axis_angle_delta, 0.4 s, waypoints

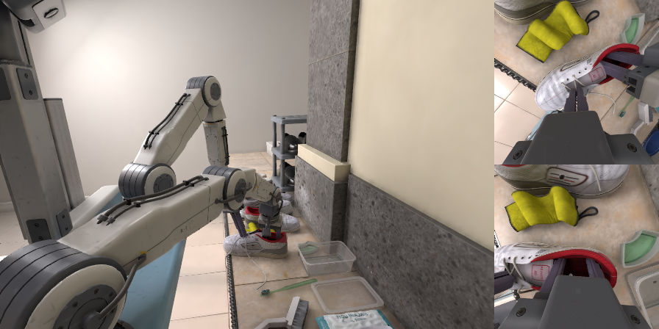R 639 384 35, 10 30 -95, 90 -43 -4, 39. L 530 398 78, 30 -13 -95, 69 -65 31, 2. Camera 461 -420 579, 11 96 -27, 99 -12 -3

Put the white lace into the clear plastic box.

right position: 0.0 0.1 -0.6; rotation: 0.59 0.80 -0.10 0.5; gripper: 4.1
left position: -2.3 -3.4 1.1; rotation: -0.79 0.55 -0.28 7.1; gripper: 0.0
